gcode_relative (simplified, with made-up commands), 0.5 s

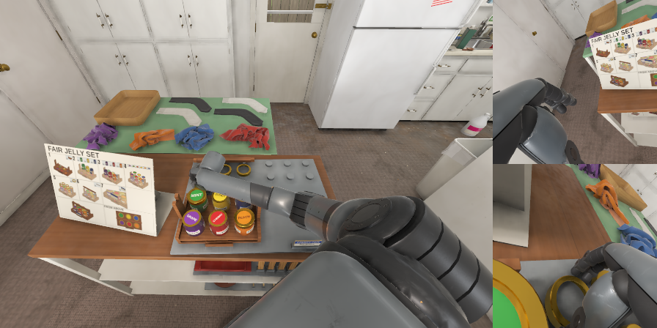R 652 -174 30, -1 -1 -100, 98 19 -1, 80, tips 17 -2 124, 28 95 125, 6 95 124, -13 40 67. L 416 421 444, 0 0 -100, -100 0 0, 96, tips 17 13 122, 29 -106 123, 6 -107 125, -18 -107 121. Base. Head -35 46. Camera 116 -46 692, 57 -40 -72, -57 -82 0

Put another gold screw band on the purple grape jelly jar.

T1 G91 G1 X0.0 Y0.0 Z0.0 A0.0 B0.0 C0.0 S64.6
T1 M100 (thumb) -0.1 9.8 0.0
T1 M100 (index) -0.3 -8.1 0.1
T1 M100 (middle) 0.0 -9.2 0.1
T1 M100 (ring) 0.1 1.0 0.5
